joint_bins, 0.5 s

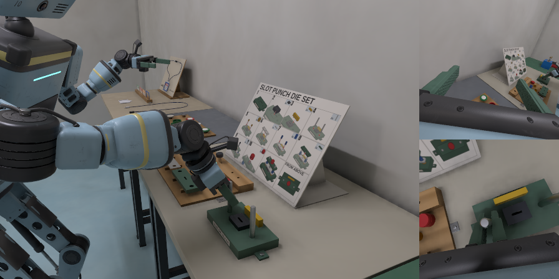R joints 106 43 -94 87 -119 52 41, 667 -243 858, 53 11 -84, 22 -98 0, 11. L joints 6 49 59 107 115 -62 134, 421 553 1109, 89 -44 -7, -44 -90 -4, 110. Torso joints 412. Camera 596 -922 1260, 3 94 -34, 100 -4 -2

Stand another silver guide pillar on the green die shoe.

125 127 128 126 126 126 128 0 128 128 128 128 128 128 128 255 128
